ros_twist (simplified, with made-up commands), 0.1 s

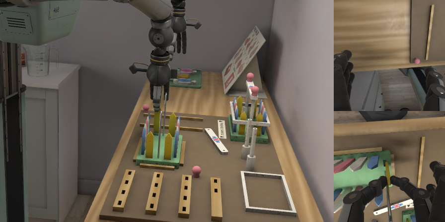R 449 29 135, -2 10 -99, -17 98 10, 1, tips 0 -11 144, 23 78 145, 0 7 145, -23 77 145. L 407 426 228, 0 0 -100, 0 -100 0, 126, tips 0 76 145, 23 -74 147, 0 -74 147, -23 -74 147. Base. Camera 817 -1439 631, -21 92 -32, 97 24 7

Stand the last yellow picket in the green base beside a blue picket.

right_twist: {linear: {x: 0.008, y: -0.007, z: 0.000}, angular: {x: 0.00, y: 0.00, z: 0.00}}
right_gripper: {position: 0.000}
right_thumb: {thumb_x: 0.000, thumb_y: 0.000, thumb_z: 0.000}
right_index: {index_x: 0.000, index_y: 0.000, index_z: 0.000}
right_middle: {middle_x: 0.000, middle_y: 0.000, middle_z: 0.000}
right_ring: {ring_x: 0.000, ring_y: 0.000, ring_z: 0.000}
left_twist: {linear: {x: 0.000, y: 0.000, z: 0.000}, angular: {x: 0.00, y: 0.00, z: 0.00}}
left_gripper: {position: 0.126}
left_thumb: {thumb_x: 0.000, thumb_y: 0.000, thumb_z: 0.000}
left_index: {index_x: 0.000, index_y: 0.000, index_z: 0.000}
left_middle: {middle_x: 0.000, middle_y: 0.000, middle_z: 0.000}
left_ring: {ring_x: 0.000, ring_y: 0.000, ring_z: 0.000}
cmd_vel: {linear: {x: 0.000, y: 0.000}, angular: {z: 0.00}}
